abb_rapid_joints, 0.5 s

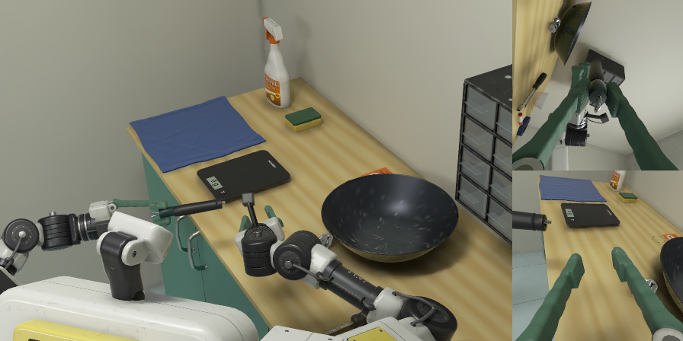R joints 98 24 -69 111 -29 -65 -108, 720 3 150, 87 35 -35, 46 -83 33, 40. L joints 58 38 -6 98 -52 20 155, 671 217 164, 46 -89 5, 25 19 95, 21. Torso joints 371. Camera -717 -575 1310, 77 31 -55, 33 -94 -7
T_ROB_R: MoveAbsJ [97.9,23.8,-69.0,110.9,-29.0,-65.3,-108.0], vmax, fine, tool0;
T_ROB_R: g_MoveTo 40.5;
T_ROB_L: MoveAbsJ [57.7,37.8,-5.9,98.5,-52.2,20.4,155.2], vmax, fine, tool0;
T_ROB_L: g_MoveTo 21.3;
Set_torso [370.8];

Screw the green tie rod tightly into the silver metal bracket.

T_ROB_R: MoveAbsJ [98.8,18.4,-75.1,105.5,-17.8,-82.9,-102.6], vmax, fine, tool0;
T_ROB_L: MoveAbsJ [54.1,36.8,-3.1,104.2,-48.7,14.0,157.2], vmax, fine, tool0;
T_ROB_L: g_MoveTo 0.3;
